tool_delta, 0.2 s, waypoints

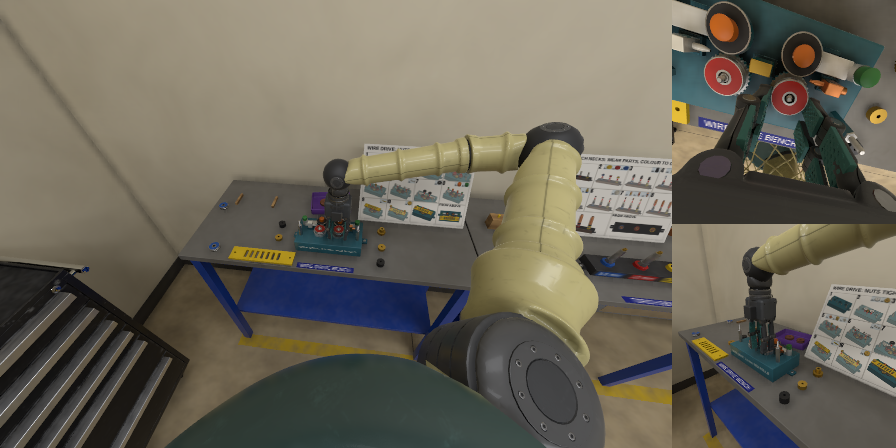R 7 612 575, 0 100 -1, 99 0 -13, 38. Base. Head -35 45. Camera 701, 0 71 71, 100 0 0

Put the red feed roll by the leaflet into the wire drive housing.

R501499507500500500491 B500500500
